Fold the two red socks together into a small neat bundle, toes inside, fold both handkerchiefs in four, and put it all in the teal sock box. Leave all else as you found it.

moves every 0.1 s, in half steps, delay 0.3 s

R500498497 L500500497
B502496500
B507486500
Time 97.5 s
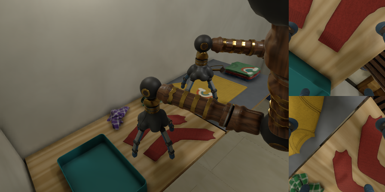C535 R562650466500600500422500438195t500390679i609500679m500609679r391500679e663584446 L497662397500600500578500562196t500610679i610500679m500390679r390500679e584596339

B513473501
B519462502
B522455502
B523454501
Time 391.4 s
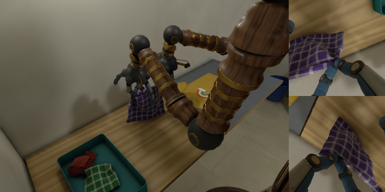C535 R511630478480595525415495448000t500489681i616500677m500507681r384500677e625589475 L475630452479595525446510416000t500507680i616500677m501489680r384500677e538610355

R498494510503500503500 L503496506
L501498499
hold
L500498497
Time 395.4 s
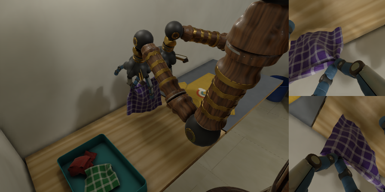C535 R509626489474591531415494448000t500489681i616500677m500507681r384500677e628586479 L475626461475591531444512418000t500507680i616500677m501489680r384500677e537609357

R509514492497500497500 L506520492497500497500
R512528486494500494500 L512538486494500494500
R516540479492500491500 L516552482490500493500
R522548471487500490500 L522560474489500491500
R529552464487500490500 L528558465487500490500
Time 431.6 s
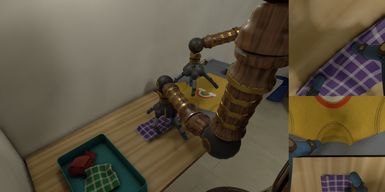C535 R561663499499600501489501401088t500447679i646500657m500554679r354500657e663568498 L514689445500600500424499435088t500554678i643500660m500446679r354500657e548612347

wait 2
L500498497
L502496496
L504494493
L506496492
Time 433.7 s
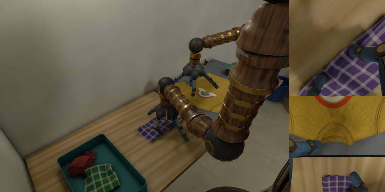C535 R561663499499600501489501401088t500447679i646500657m500554679r354500657e663568498 L516690444500600500424500435071t500545679i642500661m500454678r354500657e550612345

Lt500489500m500511500
Lt500489500m500511500
Lt500489500m500511500
Lt500495498m500507497r500500501
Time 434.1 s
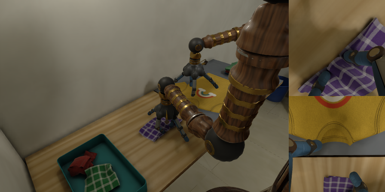C535 R561663499499600501489501401088t500447679i646500657m500554679r354500657e663568498 L516690444500600500424500435045t500532679i642500661m500467679r354500657e550612345

Lt500483491i500500499m500524486r503500503
Lt500474483i497500503m500537474r507500506
Lt500475483i494500505m500535474r510500508
Lt500480486i494500505m500528479r508500506
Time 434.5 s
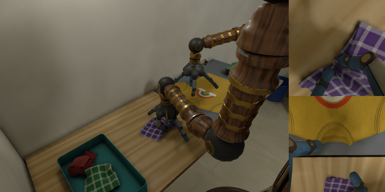C535 R561663499499600501489501401088t500447679i646500657m500554679r354500657e663568498 L516690444500600500424500435020t500519678i642500661m500479678r354500657e550612345

Li493500505m500528478r505500503
Li494500504r502500501
Li496500503
Li495500503r497500498
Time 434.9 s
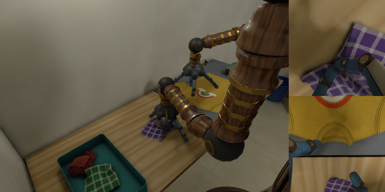C535 R561663499499600501489501401088t500447679i646500657m500554679r354500657e663568498 L516690444500600500424500435000t500511674i636500666m500491672r368500669e550612345

Lm500528478
Lt500481486i499500500m500527479r494500496
Lt500495494i506500496m500512490r490500493
L502498496t500522503i514500490m500480503r483500488
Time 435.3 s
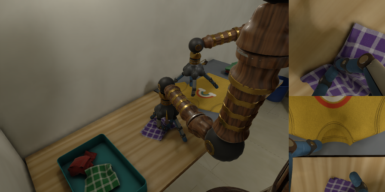C535 R561663499499600501489501401088t500447679i646500657m500554679r354500657e663568498 L516690444500600500424500435000t500511674i629500671m500491672r375500674e550612345

Lt500539505i514500490m500459507r486500490
L499500499t500537505i512500490m500454508
L499500499t500524502i508500493r495500496
Lt500511501m500486501r494500495
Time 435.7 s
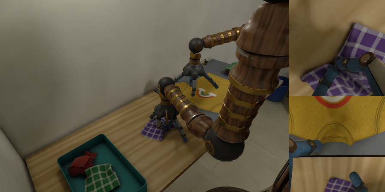C535 R561663499499600501489501401088t500447679i646500657m500554679r354500657e663568498 L516690444500600500424500435006t500515673i633500668m500490670r369500670e550612345

Lm500493501r494500495
Li505500496
Lm500496501
Li502500498
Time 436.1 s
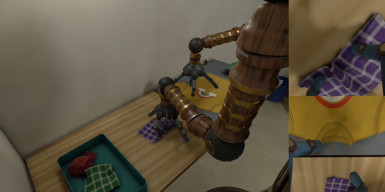C535 R561663499499600501489501401088t500447679i646500657m500554679r354500657e663568498 L516690444500600500424500435087t500554679i643500661m500447678r358500661e550612345

Lm501497501
hold
hold
Lm500498501
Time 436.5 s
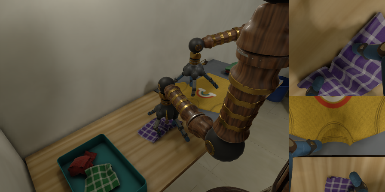C535 R561663499499600501489501401088t500447679i646500657m500554679r354500657e663568498 L516690444500600500424500435092t500555679i646500657m500444679r354500658e550612345

Lt500500499
hold
Lm500499501
Lm500499500
Lt500498500i499500501m500504499
Lt500495499i495500504m500509498r503500503
Lt500494499i493500506m500511498r505500505
L499500499t500501500i496500504m500502500r504500503
Lt500513501i502500499m500486501r500500499
Lt500521501i505500496m500476501r495500496
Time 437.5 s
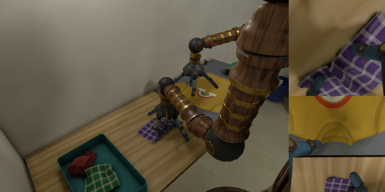C535 R561663499499600501489501401088t500447679i646500657m500554679r354500657e663568498 L516690444500600500424500435083t500552678i643500660m500450678r355500659e550612345

L500500497t500517501i504500496m500476501r497500497
Lm500480500r497500497
Lm500486500r495500496
Lm500490500r495500496
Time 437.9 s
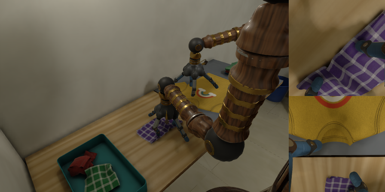C535 R561663499499600501489501401088t500447679i646500657m500554679r354500657e663568498 L516690444500600500424500435110t500567679i644500659m500438678r360500663e550612345

hold
Lt500499500m500500501r495500495
Lt500492499i496500503m500514500r499500499
Lt500484498i493500506m500527498r503500502
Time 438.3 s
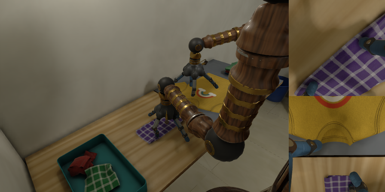C535 R561663499499600501489501401088t500447679i646500657m500554679r354500657e663568498 L516690444500600500424500435131t500572679i646500657m500422678r358500661e550612345

Lt500479496i492500506m500534495r506500505
L500500497t500484497i492500506m500522496r507500505
Lt500490499i492500506m500511499r506500504
Lt500495501i492500505m500502501r505500503
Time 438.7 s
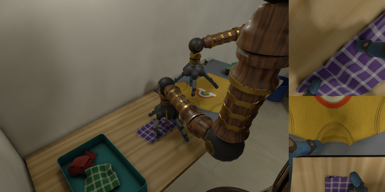C535 R561663499499600501489501401088t500447679i646500657m500554679r354500657e663568498 L516690444500600500424500435101t500560678i641500661m500439678r362500664e550612345

Lt500498502i492500505m500499502r507500505
Lt500498502i492500505m500499502r507500504
Lt500499501m500498502r503500502
Lm500499501r497500497
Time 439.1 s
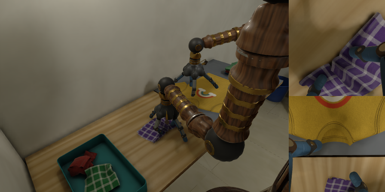C535 R561663499499600501489501401088t500447679i646500657m500554679r354500657e663568498 L516690444500600500424500435072t500546676i631500668m500455676r369500669e550612345

Li502500499m500500501r496500497
Li506500497m500499501r496500497
Lt500503501i507500496m500496501r496500497
L499498499t500519503i510500493m500481502r491500494
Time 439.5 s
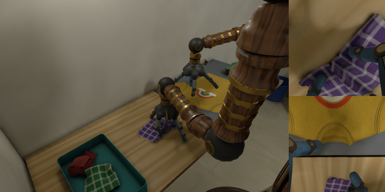C535 R561663499499600501489501401088t500447679i646500657m500554679r354500657e663568498 L516690444500600500424500435073t500545678i625500672m500453678r372500671e550612345

Lt500535502i514500490m500466502r487500490
L500500497t500537500i513500490m500464500r487500490
Lt500528497m500469498
Lt500511498m500478497
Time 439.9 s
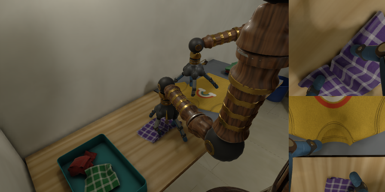C535 R561663499499600501489501401088t500447679i646500657m500554679r354500657e663568498 L516690444500600500424500435093t500556680i635500666m500444679r365500666e550612345

Li503500497m500486498
L500498497t500498501m500499500
Lm500506501
hold
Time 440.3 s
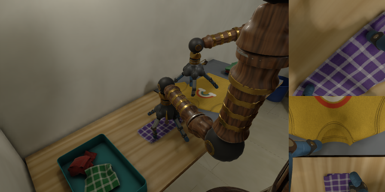C535 R561663499499600501489501401088t500447679i646500657m500554679r354500657e663568498 L516690444500600500424500435162t500589678i643500660m500408678r354500658e550612345

Lt500494500i502500498m500508502r501500501
Lt500487500i499500501m500516502r505500505
Lt500480500i495500504m500526501r507500506
Lt500484500i492500506m500525500r508500507
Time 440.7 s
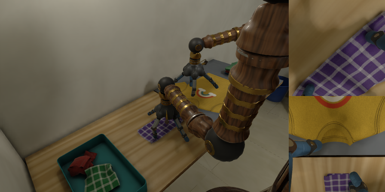C535 R561663499499600501489501401088t500447679i646500657m500554679r354500657e663568498 L516690444500600500424500435157t500587679i643500660m500411678r354500658e550612345

Lt500491499i491500507m500514499r509500507
Lt500495499i492500506r507500505
Lt500490498i492500505m500507498r506500504
Lt500491500i496500503m500506499
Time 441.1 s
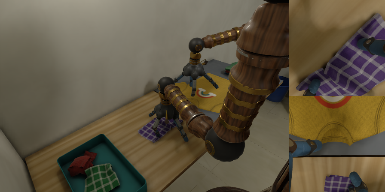C535 R561663499499600501489501401088t500447679i646500657m500554679r354500657e663568498 L516689444500600500424500435114t500567679i637500665m500434680r363500665e550612345

Lt500500501i502500499m500499500r498500499
Lt500518502i510500492m500483502r491500493
L502498496t500530501i508500494m500472501r486500489
Lt500527500i514500488m500472500r488500490
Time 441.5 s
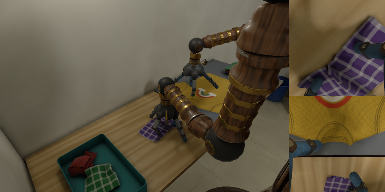C535 R561663499499600501489501401088t500447679i646500657m500554679r354500657e663568498 L516690444500600500424500435098t500557678i630500671m500440678r370500670e550612345

Li514500489m500477498r492500493
Lm500485498
Li505500496m500493499
Lm500502501
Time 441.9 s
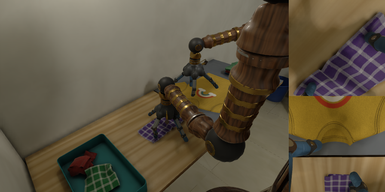C535 R561663499499600501489501401088t500447679i646500657m500554679r354500657e663568498 L516690443500600500424500435156t500588679i639500664m500413679r356500660e550612345

Lm500505501
Lt500499500m500502501
L499500499t500494500i498500502m500508501r502500502
Lt500487501i494500505m500517502r507500506
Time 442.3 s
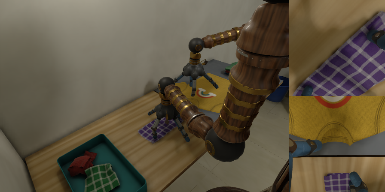C535 R561663499499600501489501401088t500447679i646500657m500554679r354500657e663568498 L516690443500600500424500435166t500591679i646500657m500405678r354500657e550612345

Lt500480500i493500506m500528501r507500506
Li492500506m500524500r508500506
L500500497t500492499i492500506m500512499r508500506
Lt500496499i492500506m500504499r508500506
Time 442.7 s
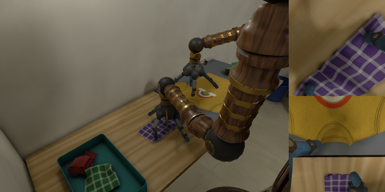C535 R561663499499600501489501401088t500447679i646500657m500554679r354500657e663568498 L516690444500600500424500435146t500582680i642500661m500416680r358500661e550612345

L499498499t500496499i492500505r508500505
L500494497t500492499i492500505m500504499r508500505
L500484497t500501500i507500495m500498499r494500496
L500476497t500509501i516500488m500492500r484500488
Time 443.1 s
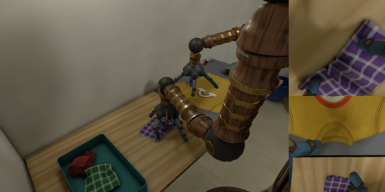C535 R561663499499600501489501401088t500447679i646500657m500554679r354500657e663568498 L516690444500600500424500435116t500569679i633500668m500433679r367500668e550612345

L500468497t500516501m500486500
L500466497t500517500i509500492m500483500r490500492
L500468497t500517500m500483500
L500474497m500488500
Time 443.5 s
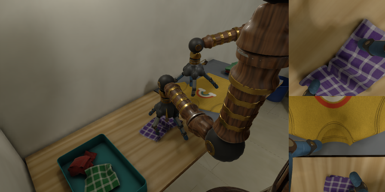C535 R561663499499600501489501401088t500447679i646500657m500554679r354500657e663568498 L516686444500600500424500435123t500571679i640500663m500429679r361500663e550612345

L500484497
hold
L499498499
hold
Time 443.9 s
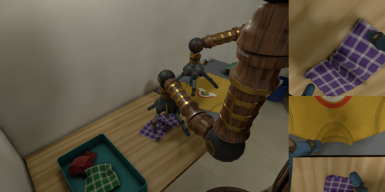C535 R561663499499600501489501401088t500447679i646500657m500554679r354500657e663568498 L516680443500600500424500435160t500590679i645500657m500411679r354500657e550612344

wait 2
Lt500494500m500504500
Lt500488500m500510500
Lt500488500m500512500
Lm500512500
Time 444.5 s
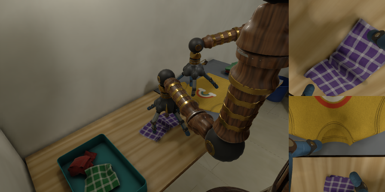C535 R561663499499600501489501401088t500447679i646500657m500554679r354500657e663568498 L516679444500600500424500435162t500591679i646500657m500410679r354500657e550612345

Lt500496500m500512500
Lt500497500m500512500
Lt500495500m500512500
Lt500493500m500511500
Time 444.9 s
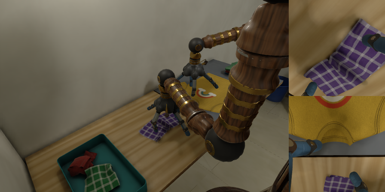C535 R561663499499600501489501401088t500447679i646500657m500554679r354500657e663568498 L516679444500600500424500435137t500578679i646500657m500422679r354500657e550612345

Lt500491500m500505500
Lt500489500m500504500
Lt500499499m500504499
Lt500490498i498500502m500519496r503500502
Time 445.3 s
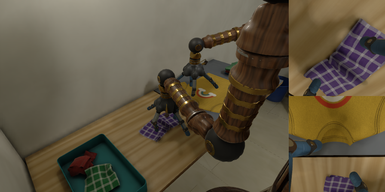C535 R561663499499600501489501401088t500447679i646500657m500554679r354500657e663568498 L516679444500600500424500435118t500573679i646500657m500436679r354500657e550612345

Lt500496500i501500500m500501500r501500500
Lr499500499
Lt500500501
hold
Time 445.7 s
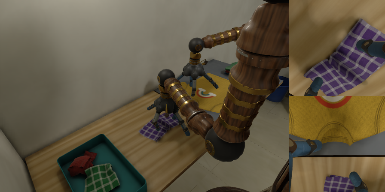C535 R561663499499600501489501401088t500447679i646500657m500554679r354500657e663568498 L516679444500600500424500435101t500564678i645500658m500444678r355500658e550612345

hold
hold
hold
hold
hold
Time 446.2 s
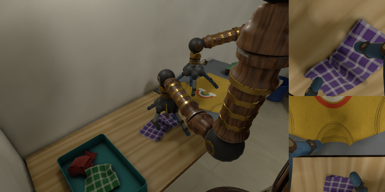C535 R561663499499600501489501401088t500447679i646500657m500554679r354500657e663568498 L516679444500600500424500435100t500560679i647500657m500441679r354500657e550612345

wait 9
L501502499
L503510500
L504520502500502500500
L507532502
L507536502500502500500
L503532500
L501522499
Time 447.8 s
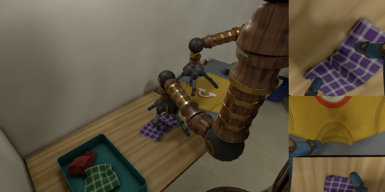C535 R561663499499600501489501401088t500447679i646500657m500554679r354500657e663568498 L516682444500600500424500436100t500560679i647500657m500441679r354500657e550612345

L501512499
L500506497
hold
hold
